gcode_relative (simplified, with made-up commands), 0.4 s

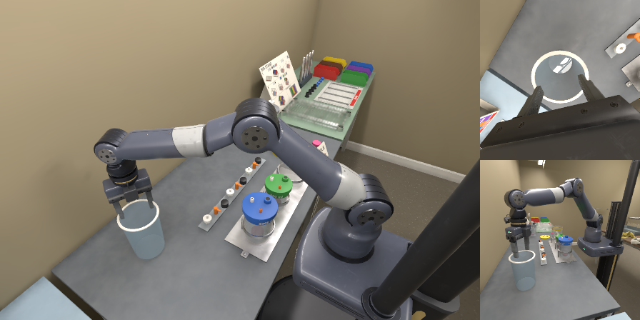R 616 294 1051, 0 1 -100, -49 -87 -1, 72. Base. Camera 114 561 1636, 39 -67 -63, -86 -52 2

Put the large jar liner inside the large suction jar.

G91 G1 X0.2 Y-0.7 Z-8.4
